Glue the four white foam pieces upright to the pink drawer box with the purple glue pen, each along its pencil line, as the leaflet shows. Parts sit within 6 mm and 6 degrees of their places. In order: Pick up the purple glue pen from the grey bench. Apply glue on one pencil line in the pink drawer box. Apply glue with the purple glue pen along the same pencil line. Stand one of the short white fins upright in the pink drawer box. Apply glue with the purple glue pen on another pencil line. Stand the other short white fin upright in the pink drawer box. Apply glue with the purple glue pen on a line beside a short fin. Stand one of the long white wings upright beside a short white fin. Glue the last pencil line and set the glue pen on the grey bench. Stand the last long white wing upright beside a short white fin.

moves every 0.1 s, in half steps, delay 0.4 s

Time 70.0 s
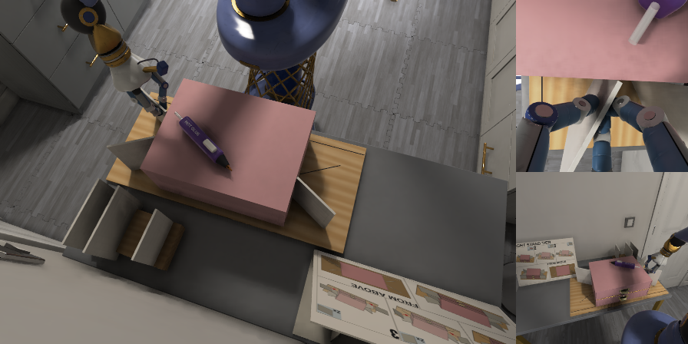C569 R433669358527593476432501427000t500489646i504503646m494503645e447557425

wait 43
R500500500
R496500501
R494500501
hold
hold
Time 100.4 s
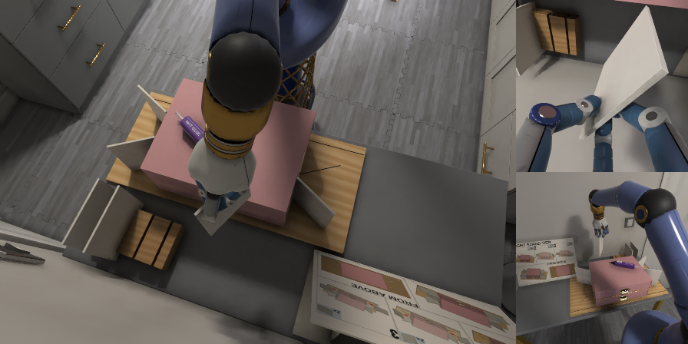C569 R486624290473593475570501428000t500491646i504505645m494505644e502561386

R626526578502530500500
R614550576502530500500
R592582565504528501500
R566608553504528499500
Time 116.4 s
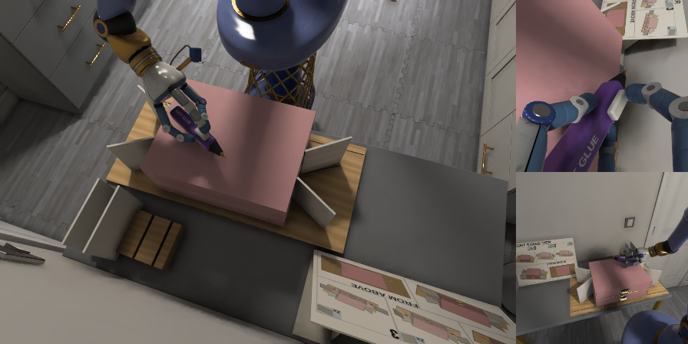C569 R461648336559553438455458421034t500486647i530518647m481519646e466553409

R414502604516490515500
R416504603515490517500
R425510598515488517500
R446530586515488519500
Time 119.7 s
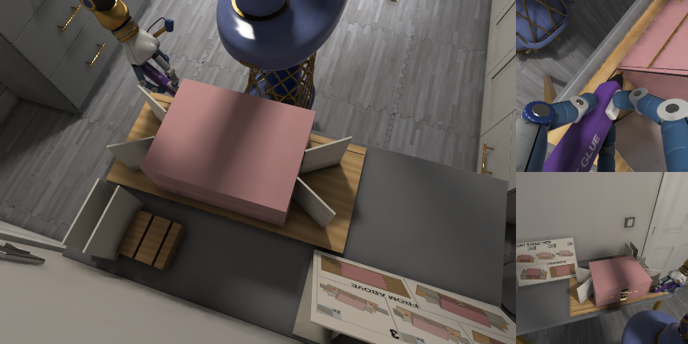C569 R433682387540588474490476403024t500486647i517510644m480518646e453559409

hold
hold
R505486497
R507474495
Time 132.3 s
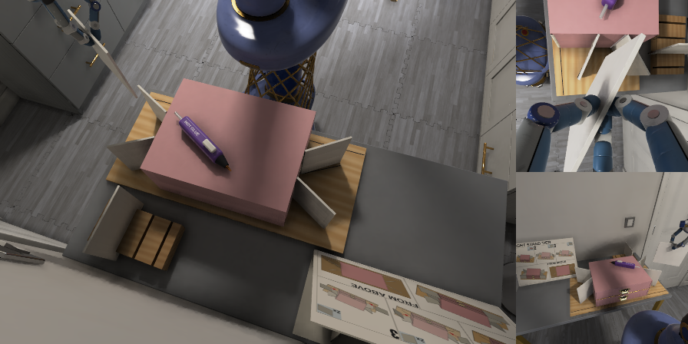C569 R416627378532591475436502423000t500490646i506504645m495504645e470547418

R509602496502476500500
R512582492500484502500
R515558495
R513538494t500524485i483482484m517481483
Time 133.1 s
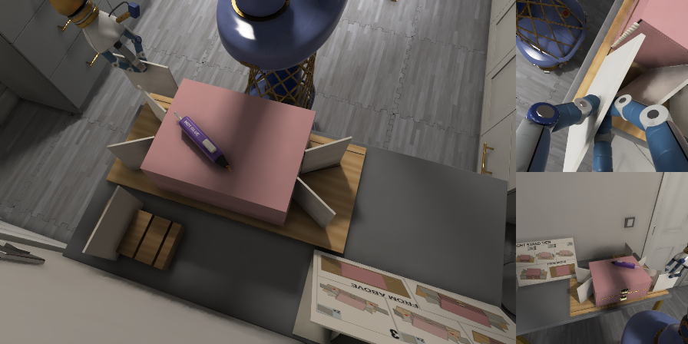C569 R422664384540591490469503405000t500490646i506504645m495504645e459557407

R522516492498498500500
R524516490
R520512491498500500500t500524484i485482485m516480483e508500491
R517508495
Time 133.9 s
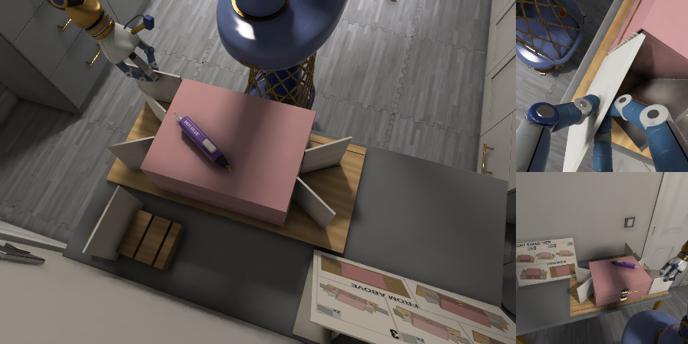C569 R428669381540591489470502405000t500489646i506504645m495504645e461557406

hold
hold
hold
Rt500525484i487482487
Rt500523486i477486480m524486480
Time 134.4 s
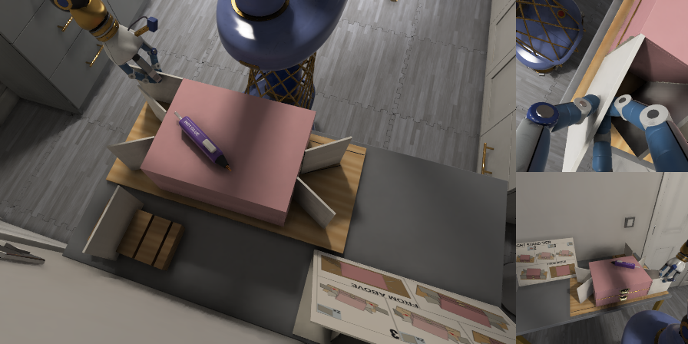C569 R429669381540591489470502405000t500490646i505504645m495504645e461556406

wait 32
R498500500
R494500501
R494500501
hold
hold
hold
hold
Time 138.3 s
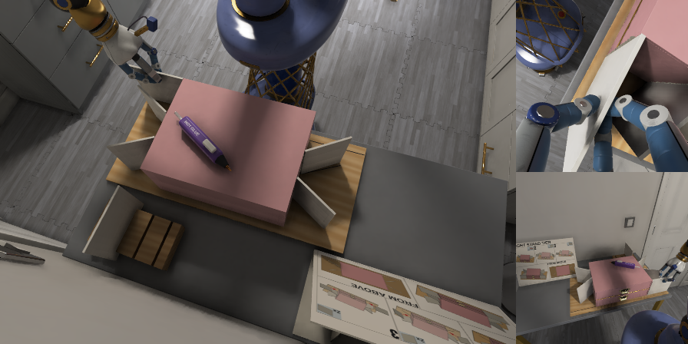C569 R429669381540591489470502405000t500490646i506504645m495504644e460557405

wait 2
Rt500512494i487492491m512492491
R494498501t500499500i499500500m501500500
Ri501500500m499500500
R496494501t500499500i501500500m499500500
R496478501t500499499i501500499m498501499
R494462501t500498499i501501499m498501499
R494448501t500492500i509505500m491504501
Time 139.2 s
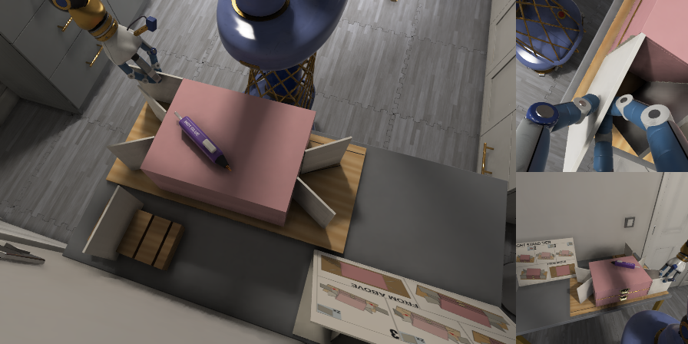C569 R428669381540591489470502405004t500487647i508506646m494505645e460557405

R497442495496500499500t500486500i516508501m485507502
R512448478491502494500t500483500i518509501m482509501
R530460457484504489500t500486500i515508501m484508501
R547466431472504485500
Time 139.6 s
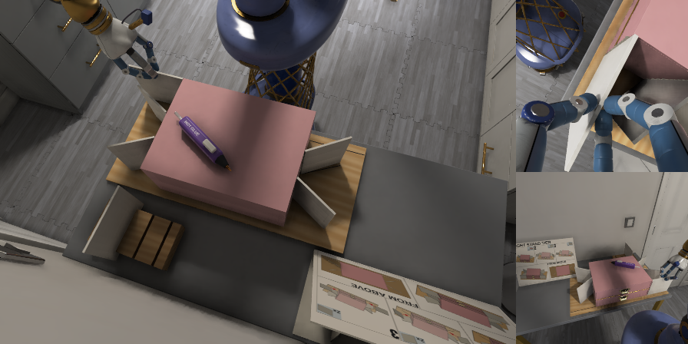C569 R427662382540591489470502405011t500484646i510507645m491507645e463554408

R560468413465504481500
R570472407463506479500
R570474403461508479500
R570478403459508478500
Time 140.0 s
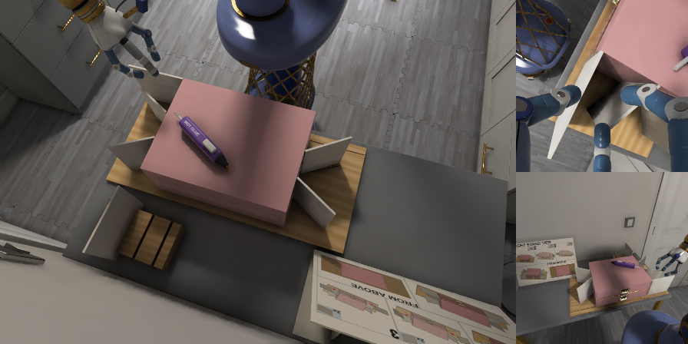C569 R433652372545586477468492406050t500466646i529517646m472516646e466551412

R568484407459508480500
R561496422464508483500
R554506439470508486500e494514477
R540512457477506490500
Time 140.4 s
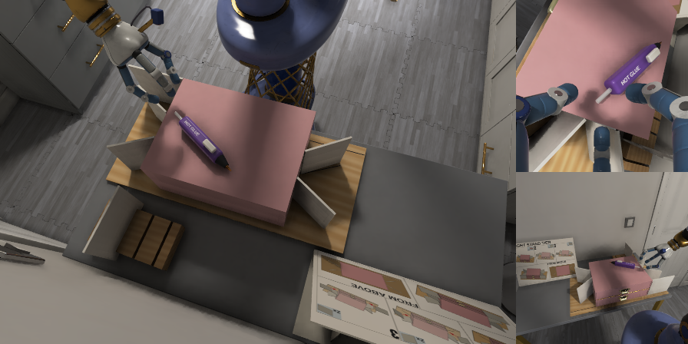C569 R448646351555569453461472412054t500465646i530518646m470517647e467550412

R530514471485504493500
R515510486
hold
hold
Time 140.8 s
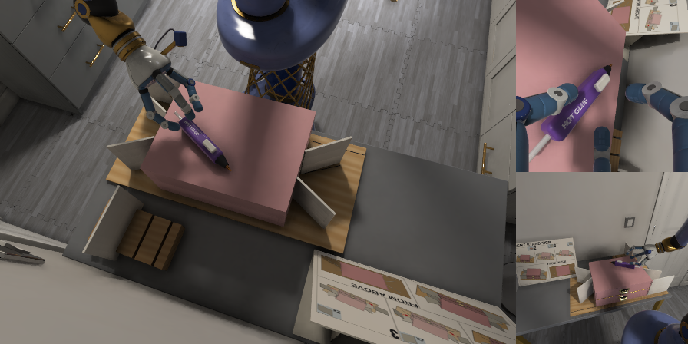C569 R460646336559552438454458422054t500465646i530518646m470517647e466553408

R508514491
R515528484
R516536481
R515536484
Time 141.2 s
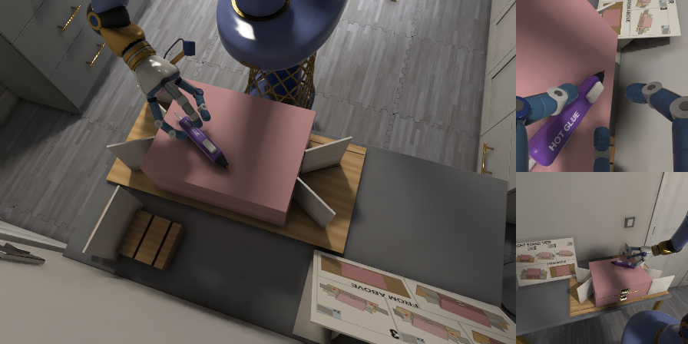C569 R462647334559549436453456423054t500465646i530518646m470517647e466554407

R512532488
R510524492
R505514495
hold
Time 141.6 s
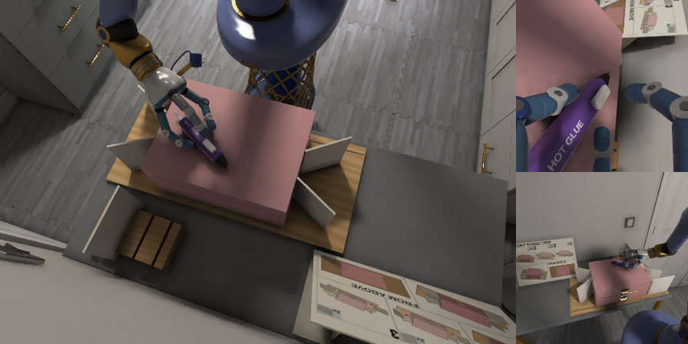C569 R465654331559549436453456423054t500465646i530518646m470517647e464557402

hold
hold
Rt500509503m506497502
Rt500513500m512493497
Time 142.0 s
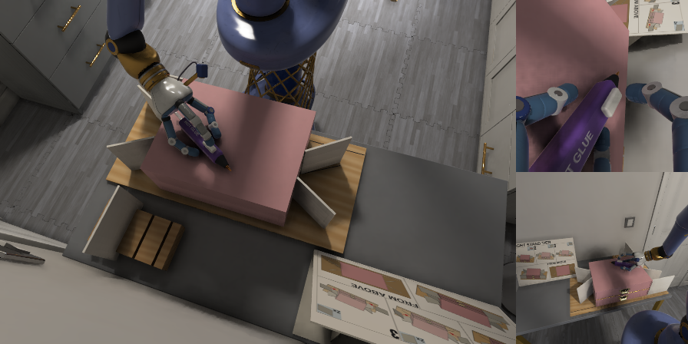C569 R466657329559549436453456424054t500465646i530518646m470517647e463559400

Rt500516497m514492495
R500500500t500519494m514492494
Rt500516495m513492493
Rt500514496
Rt500511497m511488493
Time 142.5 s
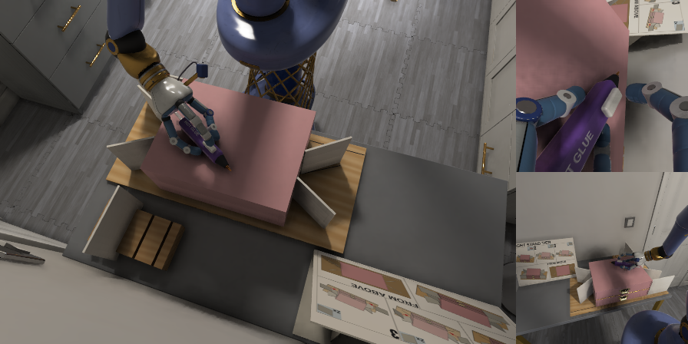C569 R466657329559549436453456424038t500477646i530518646m480512645e463559400

hold
Rm509487494
hold
hold
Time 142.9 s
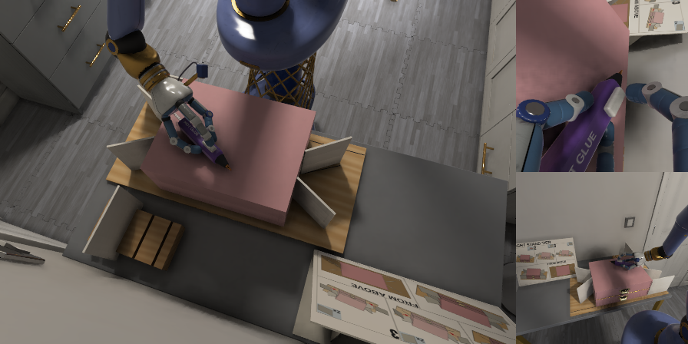C569 R466658329559549436453456424035t500482647i530518646m482516644e463559400

R500478500
R502456500500498500500
R516448501500482500500
R532456502502462502500
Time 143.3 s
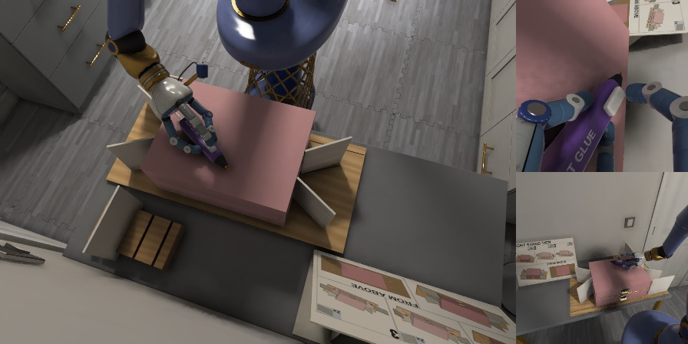C569 R466658329559549436453456424035t500481647i530518646m482515644e463559400

R544470502505446507500
R554482506506436509500
R560490505504430509500
R562492503503428509500
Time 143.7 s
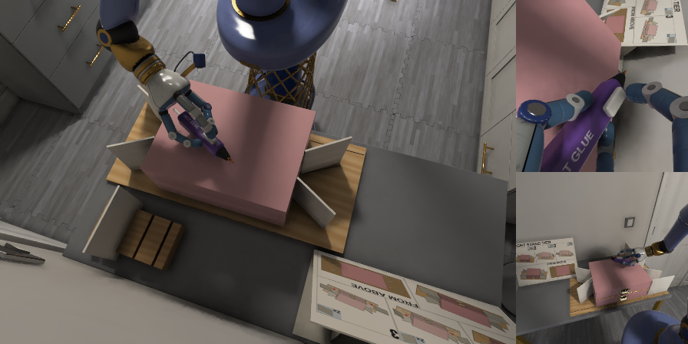C569 R470648330566550444464456418035t500481648i530518646m482515644e466556403

R564494504503428509500
R564496506500428510500
R564498506498430510500e536530450
R566498506498430510500
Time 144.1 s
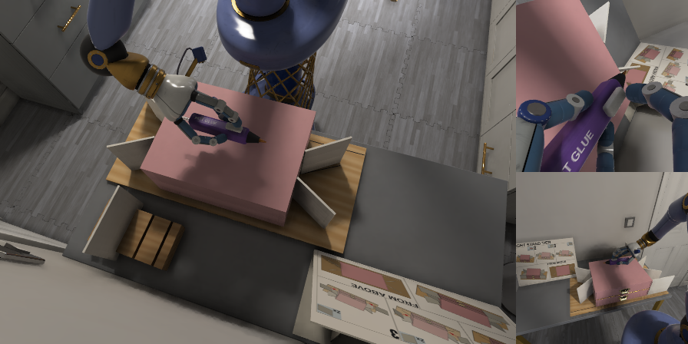C569 R484645332581558490518459411035t500481648i530518646m482515644e468560395

R568498506496430509500
R568500506497430508500
R568502508495430507500
R568502508493430507500
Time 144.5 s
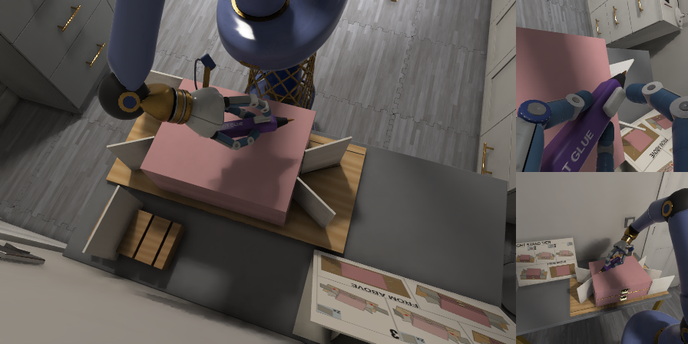C569 R497645335573563526559461429035t500481648i530518646m482515644e475566385

R569502511491430506500
R569504513491430506500
R567506512491430504500
R567506514491430503500
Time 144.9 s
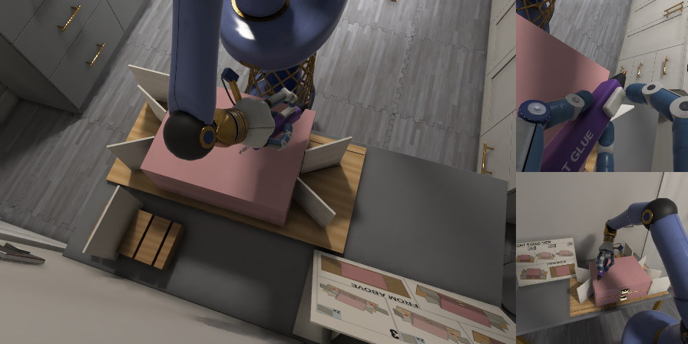C569 R512646337543569558590464477035t500481648i530518646m482515644e486572377

R566508516490432500500
R566510518490432500500e574502509
R566512518488430500500
R564514518488430498500
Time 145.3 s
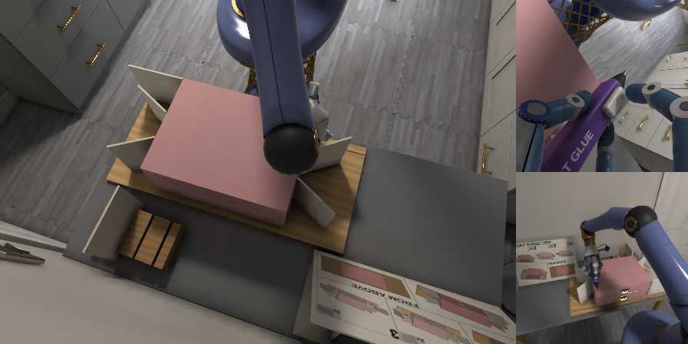C569 R526647341507574567590466528035t500481648i530518646m482515644e500575374

R560516519491430496500
R556520518491430494500
R552526518491430492500
R547532519491430492500
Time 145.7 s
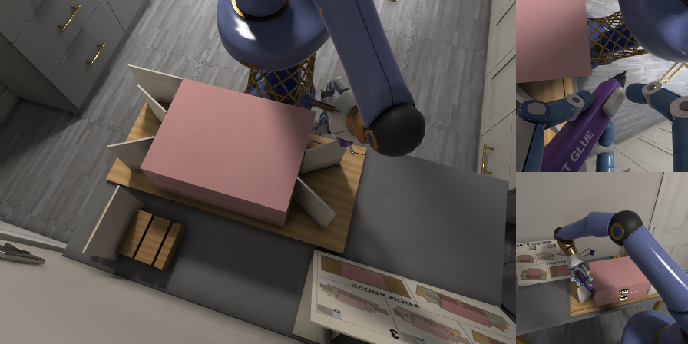C569 R539651344475580555562470572035t500481648i530518646m482515644e515576376

R540540515493432493500
R532546512494432491500
R521554508496434489500
R511558506498440489500
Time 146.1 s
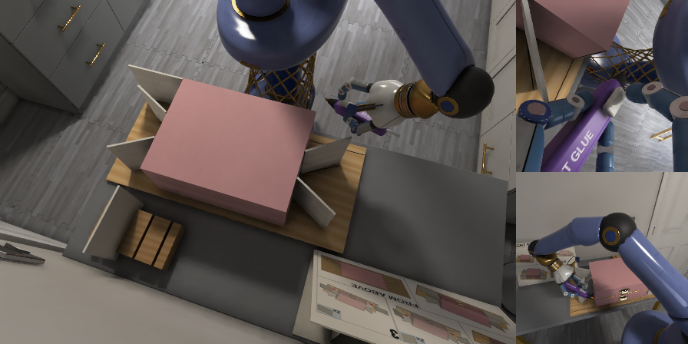C569 R548656347457583535522472594035t500481648i530518646m482515644e525574381

R501562506497454491500
R491558504499470494500
R485546505499486496500
R485534505
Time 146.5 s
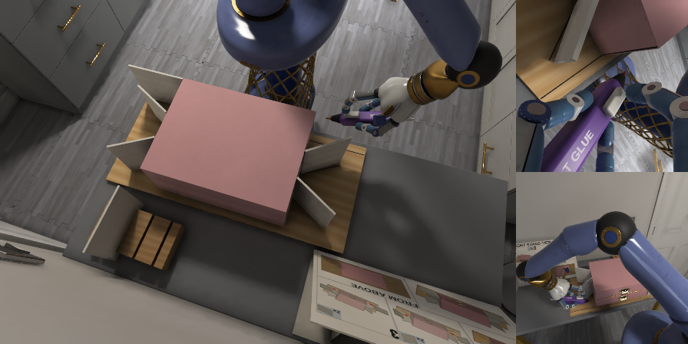C569 R553668348452587510473475593035t500481648i530518646m482515644e528572384

R491516503
hold
R500498500500500500500
hold
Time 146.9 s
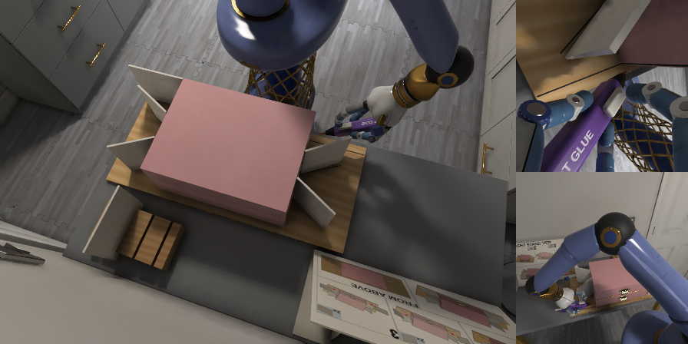C569 R550679349453588502460476588035t500481648i530518646m482515644e527573383

R498500500
R489502502
R479506504
R475508504e495492505
R477506502
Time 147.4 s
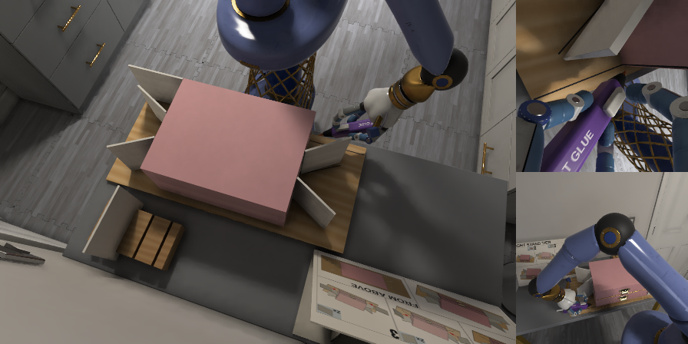C569 R550680349453588502460476588035t500481648i530518646m482515644e527573383

hold
R496500501
hold
hold
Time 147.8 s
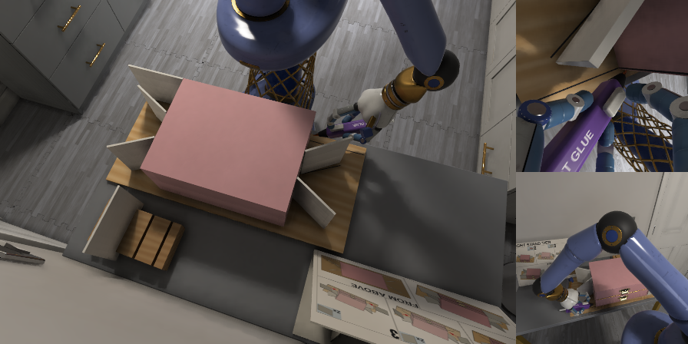C569 R545682349453588502460476589035t500481648i530518646m482515644e526572384

Ri492495500
Ri494496502
Ri486492495
Ri486492494
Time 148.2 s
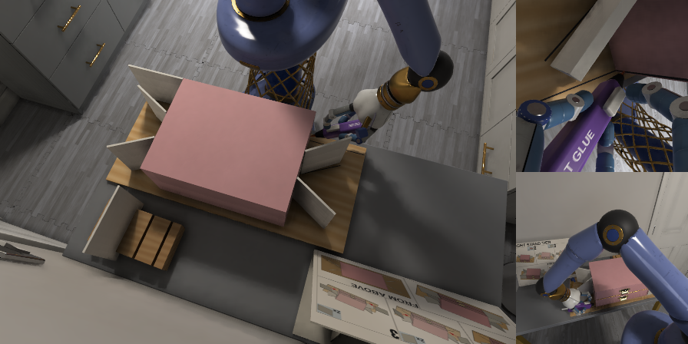C569 R545682350453588502460476589035t500481648i530517647m482515644e526572384

Ri487492494
Ri487493493
Ri487493493
Ri487493492
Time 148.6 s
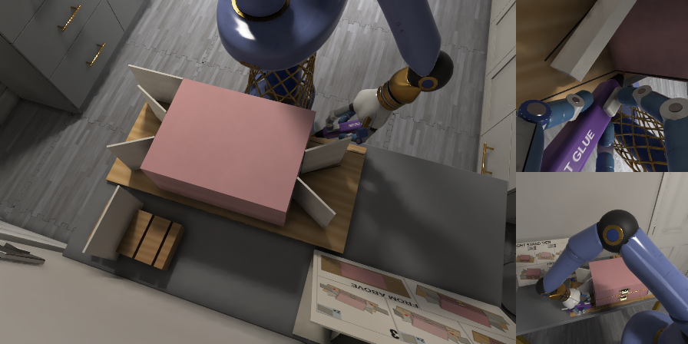C569 R545682350453588502460476589026t500481648i518510644m482515644e526572384

Ri488493492m511490494
Ri488493492m513490494
hold
hold
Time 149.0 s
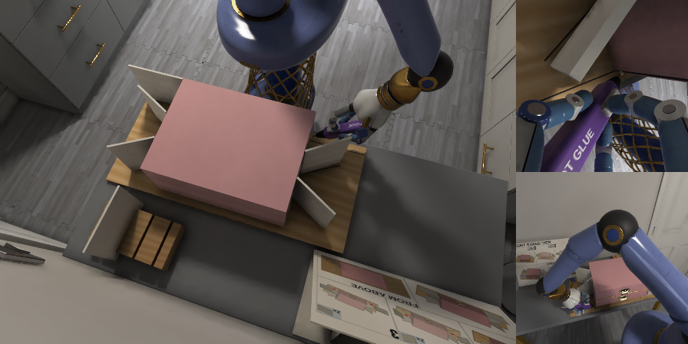C569 R545682350453588502460476589021t500480648i511507640m480513644e526572384

R494488497
R489478494
R491472496
R496468499
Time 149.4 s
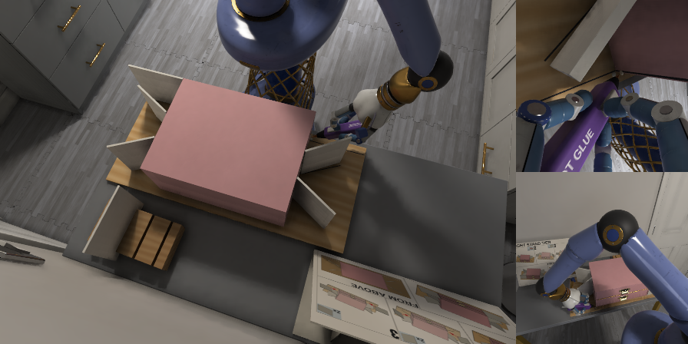C569 R545682350453588502460476589020t500480648i509505639m480513645e526572384

R500466500
R500468498
R498468500
R498468500
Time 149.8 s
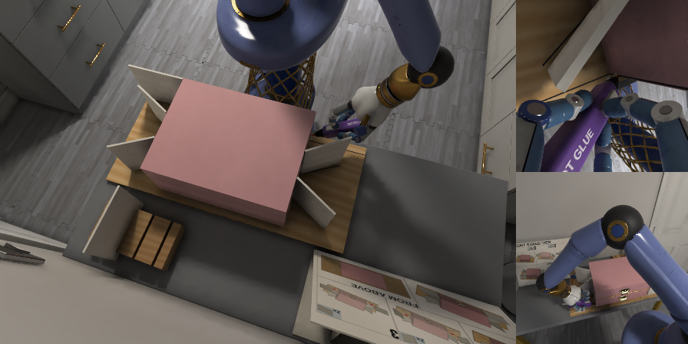C569 R543675349453588502460477589020t500480648i509505639m480513645e523569386

R500468500
R500468500
R500468500
R500468500
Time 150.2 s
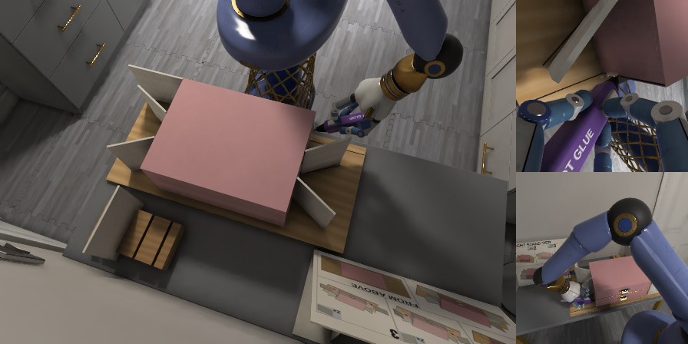C569 R543669349453588502460477588020t500480648i509505639m480513645e522565388

R500466500
R500468500
R498468500
R498468500
